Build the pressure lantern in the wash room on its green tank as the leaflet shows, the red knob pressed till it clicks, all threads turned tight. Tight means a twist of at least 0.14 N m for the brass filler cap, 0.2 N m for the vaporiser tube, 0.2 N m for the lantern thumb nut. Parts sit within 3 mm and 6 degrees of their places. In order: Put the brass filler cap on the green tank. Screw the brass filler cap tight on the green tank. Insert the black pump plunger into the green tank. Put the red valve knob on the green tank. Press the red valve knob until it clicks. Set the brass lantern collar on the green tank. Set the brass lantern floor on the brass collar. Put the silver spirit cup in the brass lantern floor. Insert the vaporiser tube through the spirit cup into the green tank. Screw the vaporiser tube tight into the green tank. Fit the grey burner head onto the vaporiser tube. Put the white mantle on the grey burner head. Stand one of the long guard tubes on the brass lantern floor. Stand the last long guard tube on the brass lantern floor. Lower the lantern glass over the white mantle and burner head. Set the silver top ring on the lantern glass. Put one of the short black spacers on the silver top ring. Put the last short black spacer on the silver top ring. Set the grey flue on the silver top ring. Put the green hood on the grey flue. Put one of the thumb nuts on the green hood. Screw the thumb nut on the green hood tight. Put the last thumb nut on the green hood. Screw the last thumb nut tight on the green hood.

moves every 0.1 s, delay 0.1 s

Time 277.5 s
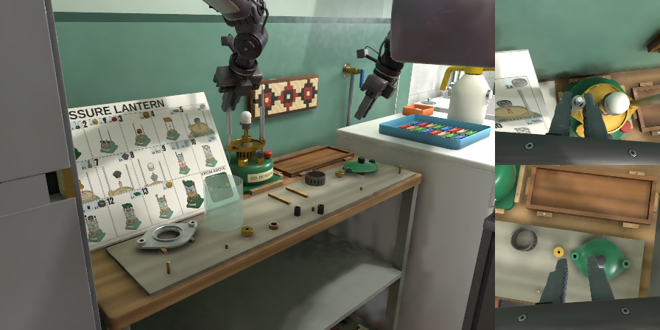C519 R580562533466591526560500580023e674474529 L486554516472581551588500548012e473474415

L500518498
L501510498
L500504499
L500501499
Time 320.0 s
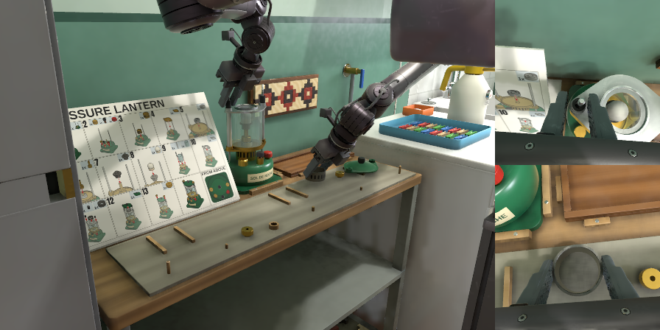C519 R546596517463581546578500563056e637510529 L485549516463581546578500563024e477489417

R476449493500486500500 L505491495
R471444492500483500500 L506487488500501500500
R470443491500482500500 L505485478499502500500
R471443491500482500500 L500488466498503499500e490483476
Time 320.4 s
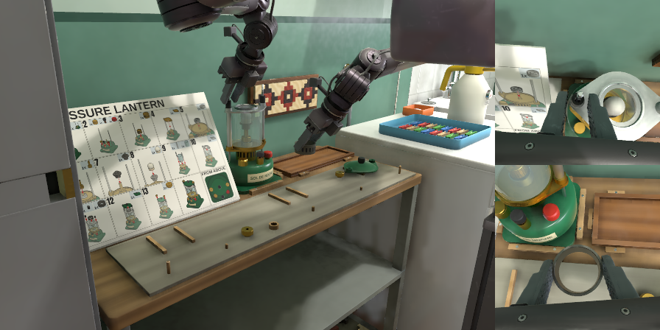C519 R536575514454581537563501578056e639511529 L487546513464581546578500562024e476488416

R471442492501482499500 L493498453497504498500e487483457
R470442492501481499500e459483511 L487506443496505497500e491490442
R468444492500481500500e462461519 L485509440496506497500
R465452499500479500500e471448522 L486509440496507497500
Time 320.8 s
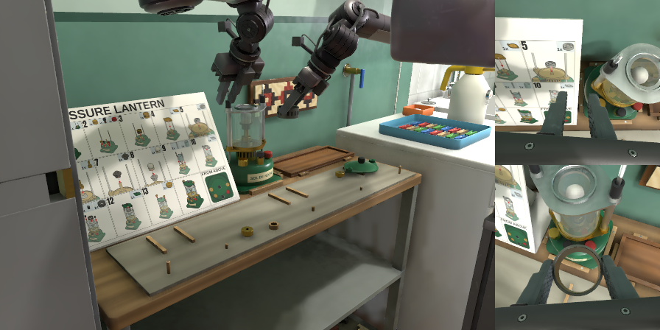C519 R523549511445580523539500592056e625509530 L484544494468584544582501557024e472482397

R460471513500475500500e481462513 L487508441495507497500
R459493525500474500500e486484503 L487508441495506498500
R464514532500478501500e487497498 L486508442496506498500
R473524532500484502500 L487512445496506497500
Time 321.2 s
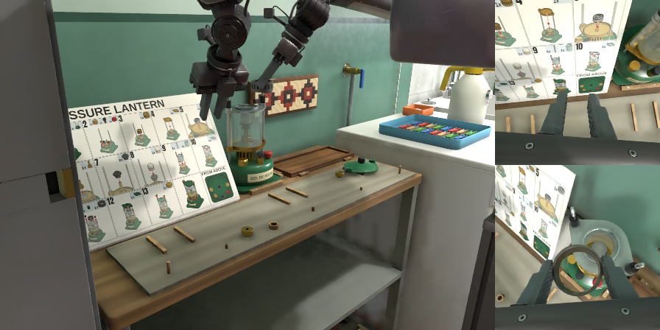C519 R507536514442581505509500600056e615493536 L478548471475587542587501550024e476477367

R483521523500490502500 L489521453496505498500
R492513514501494501500 L493527466497504499500
R498507506 L497524482
L500516494
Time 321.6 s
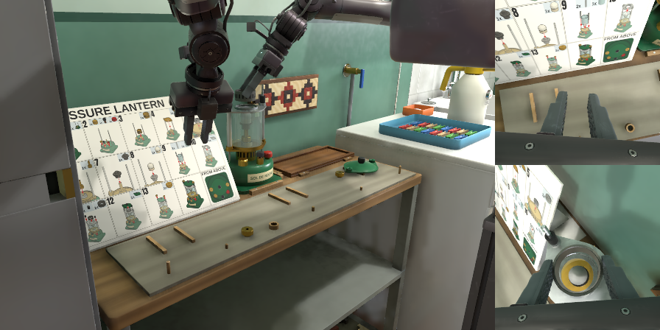C519 R496544525441580491485500599056e611493535 L472557447482590539591500541024e485470349

L501507500500500500500
hold
hold
hold
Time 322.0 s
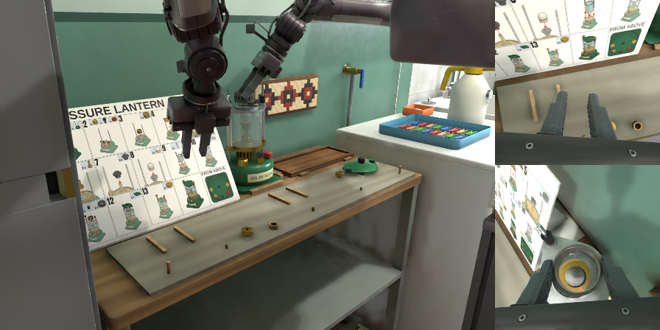C519 R496545526441580491485500599056e611493535 L472562446483591538591500541024e485471349

hold
hold
R502499501 L502498501
hold
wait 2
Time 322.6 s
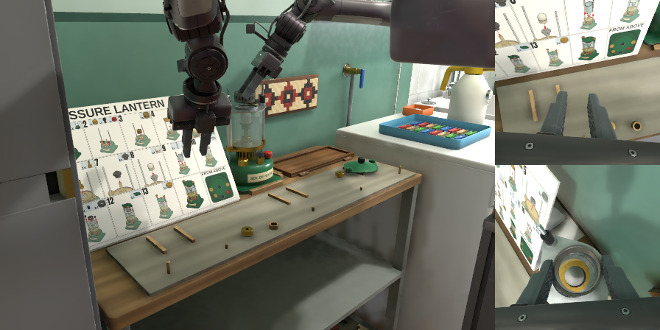C519 R496545526441580492485500599056e611493535 L472561446483591539591500541024e485471349

R503500498
R504501496
R504502495
R504502495500500499500
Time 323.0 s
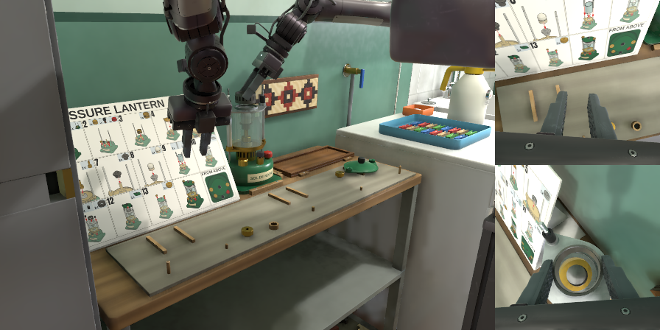C519 R496545525441580492485500599056e612494535 L472561446483591539591500541024e485471349

R503504497
R502506499
R502508499
R502507500
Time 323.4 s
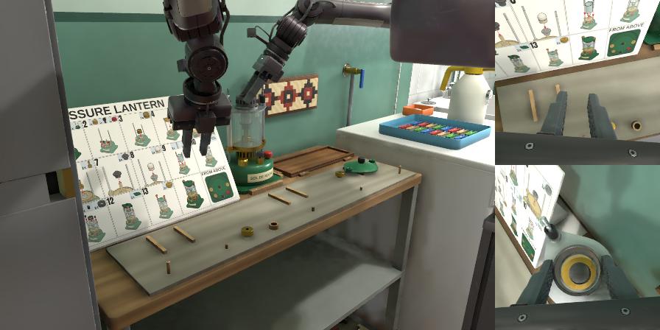C519 R497548524442581492485500599056e612495535 L472561446483591538591500541024e485471349

R502503500
hold
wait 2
R501500500500500500510
hold
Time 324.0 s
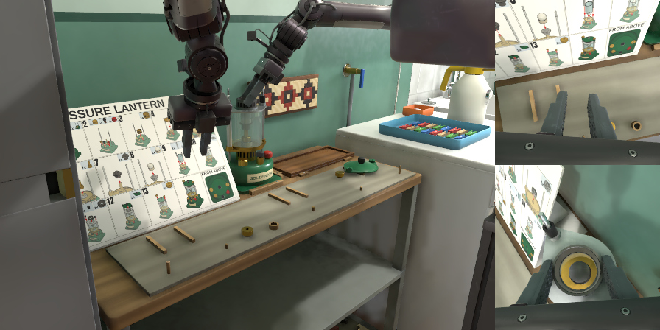C519 R497549524442581491485500599056e612495535 L472561446483591538591500541024e485471349

hold
hold
hold
hold
R505495500
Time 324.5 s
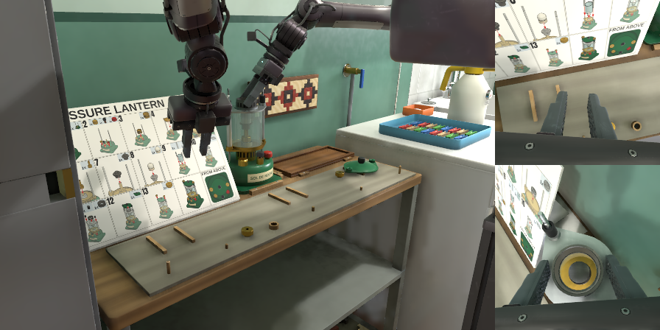C519 R497550524442581491485500599066e612495535 L472561446483591538591500541024e485471349

R509489501
R512479502
R514469502500502500500
R515460503500507500470
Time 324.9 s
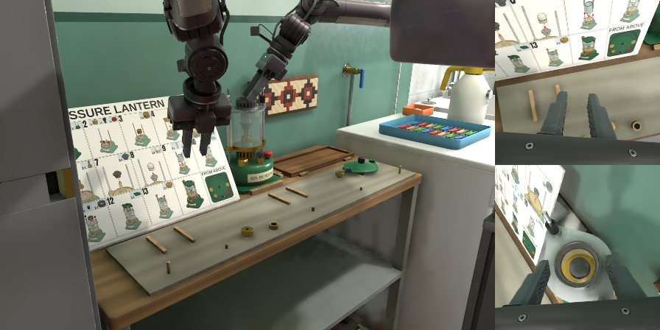C519 R500545525442581492485500599066e615494536 L472561446483591538591500541024e485471349

R517453504500514500500
R526469505500516500500
R541504508500515500500
R552530510499515500500
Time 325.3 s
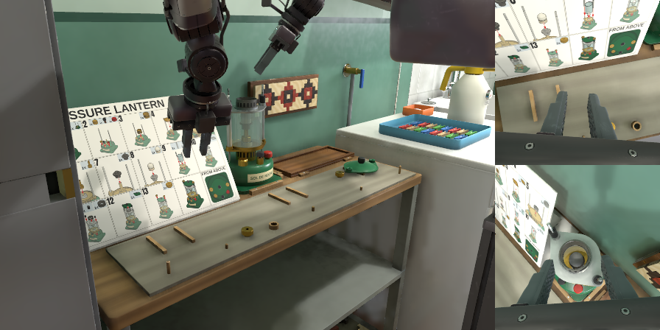C519 R508528526441581502503499600048e620488539 L472561446483591539591500541024e485471349

R554537510499514500500
R553537510500513500500
R552537509500513500500
R552538508500513500500
